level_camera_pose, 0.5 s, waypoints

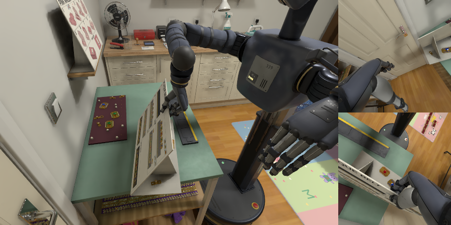R -5 414 532, -67 74 -3, 74 67 3, 0, tips 14 39 124, 24 51 125, 4 52 124, -10 43 56, -22 41 51. L 257 293 241, 0 100 0, 93 0 37, 96, tips 15 12 123, 21 -106 124, 4 -106 125, -13 -107 122, -28 -104 102. Base. Camera 718, 2 62 78, 100 -3 0
R499604383433574497574567503000t500500500i500500500m500500500r500500500l500500500 L564573310500600500593500537096t500500500i500500500m500500500r500500500l500500500 B500500500

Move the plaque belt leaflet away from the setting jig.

R500607374441574468565567536000t504533483i494480490m501487492l501500500
